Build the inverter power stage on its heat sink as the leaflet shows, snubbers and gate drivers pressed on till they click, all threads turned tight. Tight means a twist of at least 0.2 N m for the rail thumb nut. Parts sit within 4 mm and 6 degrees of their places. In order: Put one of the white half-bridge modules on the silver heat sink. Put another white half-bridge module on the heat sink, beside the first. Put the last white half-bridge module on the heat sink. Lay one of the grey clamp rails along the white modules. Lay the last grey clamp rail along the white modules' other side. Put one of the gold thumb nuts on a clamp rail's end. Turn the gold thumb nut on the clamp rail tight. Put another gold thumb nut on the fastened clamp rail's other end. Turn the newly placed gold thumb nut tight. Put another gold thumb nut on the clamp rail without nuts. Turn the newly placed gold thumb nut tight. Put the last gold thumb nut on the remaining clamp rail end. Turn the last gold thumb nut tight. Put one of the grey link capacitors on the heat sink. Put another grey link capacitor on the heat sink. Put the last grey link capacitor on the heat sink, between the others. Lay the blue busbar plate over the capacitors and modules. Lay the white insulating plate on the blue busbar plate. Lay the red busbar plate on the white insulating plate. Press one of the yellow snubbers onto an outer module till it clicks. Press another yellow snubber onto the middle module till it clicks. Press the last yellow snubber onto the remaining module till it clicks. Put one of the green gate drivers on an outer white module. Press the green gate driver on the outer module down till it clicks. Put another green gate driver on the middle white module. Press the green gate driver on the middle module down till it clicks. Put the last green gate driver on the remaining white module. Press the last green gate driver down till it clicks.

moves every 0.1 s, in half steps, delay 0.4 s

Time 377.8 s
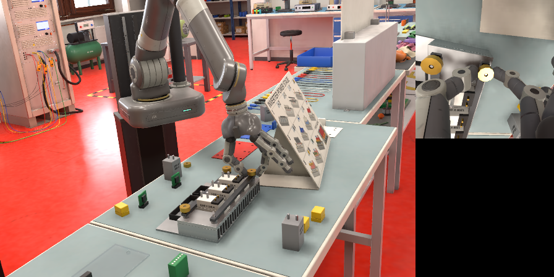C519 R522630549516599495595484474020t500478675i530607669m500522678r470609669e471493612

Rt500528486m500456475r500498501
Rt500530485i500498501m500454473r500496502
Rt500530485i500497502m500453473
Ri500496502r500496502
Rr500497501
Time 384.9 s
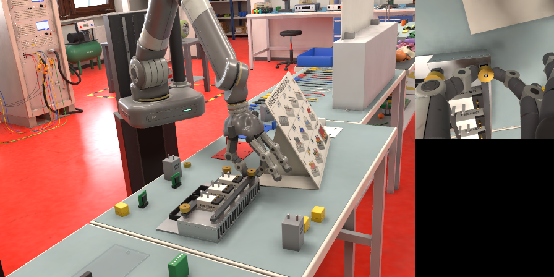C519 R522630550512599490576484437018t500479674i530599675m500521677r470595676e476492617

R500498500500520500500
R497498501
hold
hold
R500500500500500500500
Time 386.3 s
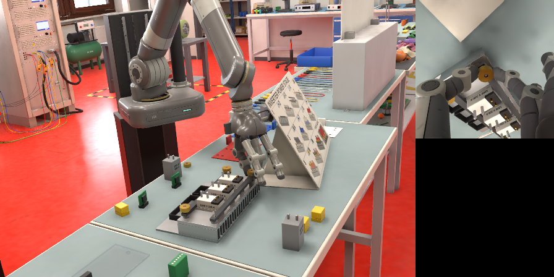C519 R522630550507599486548484414019t500479674i530597676m500521677r470595676e482492621

R499500497501428498500t500508498i500525483m500484495r500527483
R500498500501464498500t500520493i500519488m500467485r500521487
Rt500530486i500506496m500453474r500507495
Ri500492505m500455474r500493504
Rt500529486r500492505
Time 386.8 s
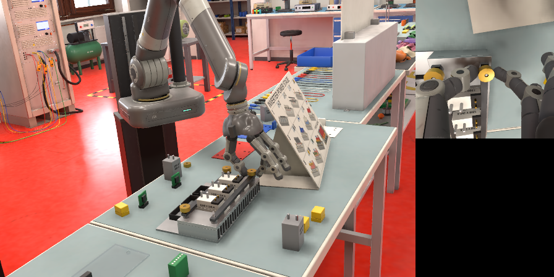C519 R522630550515599494592484465024t500477674i530598675m500524678r470596676e471493611

Ri500492505r500492505
Ri500492505r500492505
Ri500492505r500492504
Ri500493503r500492504
R500498500500510500500
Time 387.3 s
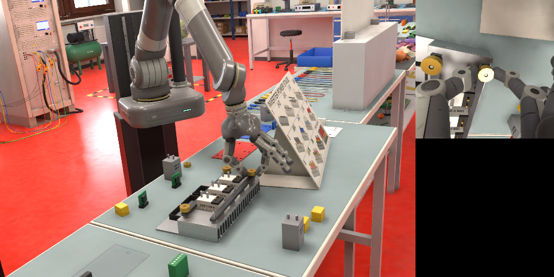C519 R522630550516599496595484474018t500479674i530607670m500521677r470607670e470493611

R501498503500532500500
R501498503498548499500i500498501r500498501
R501498503498552499500
R502498501500552500500
R502498501500552500500
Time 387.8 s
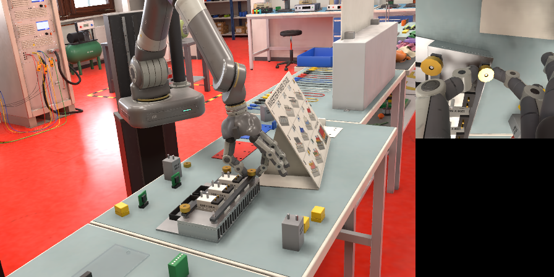C519 R522630550515599495593484468018t500479674i530596675m500521677r470596675e471493612

R502498501499552502500
R502498501497552501500
R500498500498542499500
R500498500500520500500
hold
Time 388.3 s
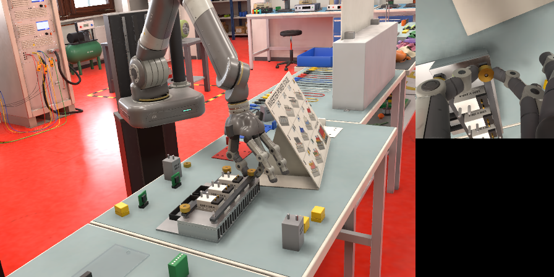C519 R522630550511599488566484427018t500480674i530594676m500521677r470595676e479492619

hold
R498498499498498499500t500523489m500463481
R498498499498490499500t500509497m500485495
R498498499500458500500t500499500m500501500
R498500499500426500500m500499500
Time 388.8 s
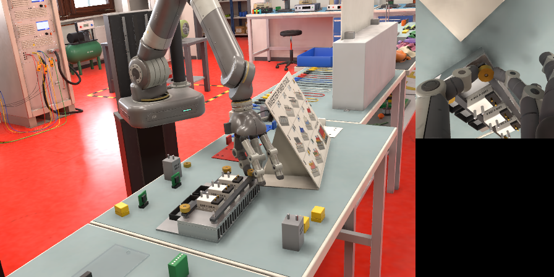C519 R522630550507599486547484413018t500479674i530594676m500521677r470595676e482492621

R497500498501414498500t500499500m500500499
R498500499501412498500
R498500499501430498500t500507498i500528483m500485495r500527483
R499500497500466500500t500519493i500522487m500467486r500521488
R500500500500492500500t500529486i500507495m500453474r500508496
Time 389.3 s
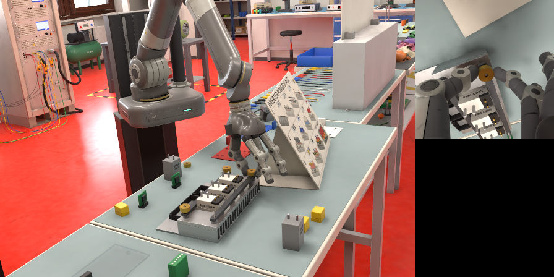C519 R522630550512599489577484438023t500477674i530594676m500524678r470595676e474492615

Rt500529486i500497502r500492505
Rt500529486i500499501r500492505
Ri500502499r500492505
Ri500501499r500492505
Rr500492504
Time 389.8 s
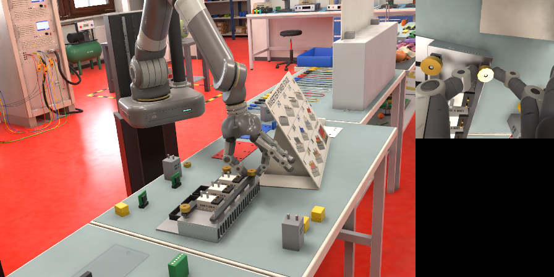C519 R522630550516599495595484474019t500479674i530609669m500521677r470613667e470493611

Ri500499501
R500498500500510500500i500496502r500497501
R500498500500530500500r500496502
R499498502500546500500e527494525
R501498503500552500500i500495502
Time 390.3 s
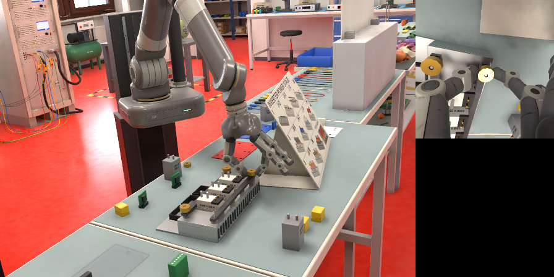C519 R522630550516599495595484474019t500479674i530608670m500521677r470599674e470493611

R501498503500552500500
R500498500498552499500i500494503
R500498500498552499500i500494503
R502498501500552500500
R500498500499542502500
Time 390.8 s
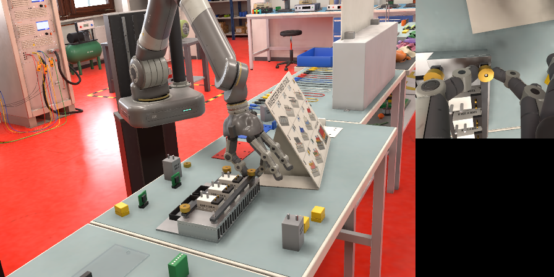C519 R522630550513599491580484441018t500479674i530602673m500521677r470595677e476492616

R500498500497520501500
hold
hold
R498498499500496500500t500523490m500463482
R498498499500490500500t500509497m500485495
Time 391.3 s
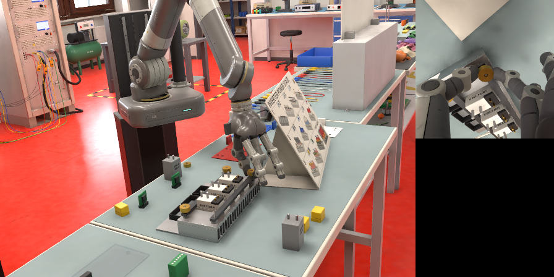C519 R522630550507599485547484413018t500479674i530595676m500521677r470594677e483492622

R498498499500460500500t500499500m500501500
R497500498500426500500t500501500m500499500
R497500498501412498500t500500499m500500499
R498500499501412498500t500500499
R498500499501428498500t500507498i500527483m500485495r500528483
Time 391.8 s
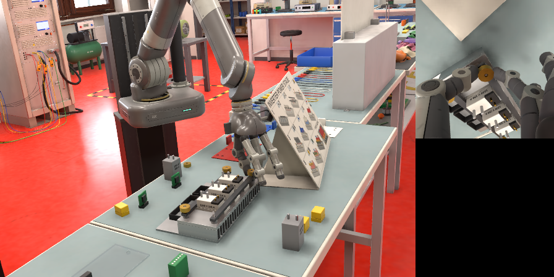C519 R522630550508599486553484417020t500478674i530595676m500522678r470594677e480492620

R501500498501464498500t500519493i500521487m500467486r500522487
R500500500t500529486i500508495m500453474r500508495
R499500502500500500500t500529486i500492505m500456475r500493504
Ri500492505r500492505
Rt500528487i500492505r500492505
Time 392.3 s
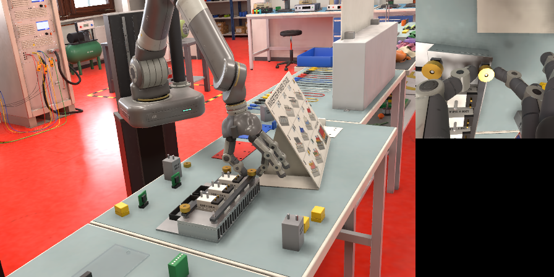C519 R522630550516599495595483473021t500478674i530609669m500522677r470609669e470493611

Ri500492505m500456475r500492505
Ri500492504r500492505
Ri500493503r500493503
R500498500500510500500
R499498502500532500500i500497502r500497501
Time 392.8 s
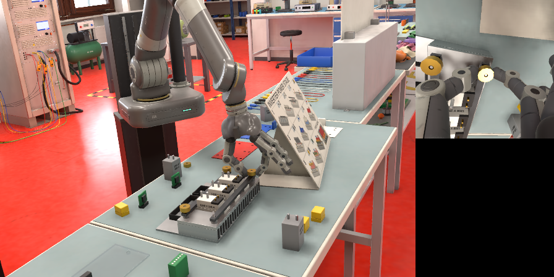C519 R522630550516599495595484474018t500479674i530605671m500521677r470605671e470493611

R501498503500546500500
R501498503500552500500
R501498503500552500500
R502498501498552499500
R500498500498552499500r500499501
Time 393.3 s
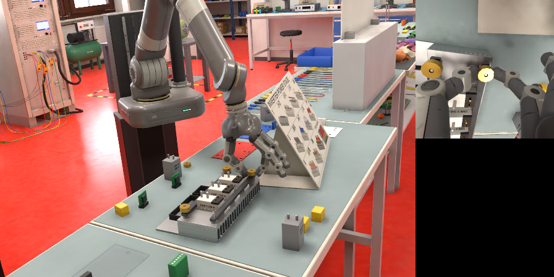C519 R522630550515599493590484459018t500479674i530596676m500521677r470596675e473492613

R500498500499552502500
R500498500499542502500
R500498500498520499500
hold
R498498499500500500500
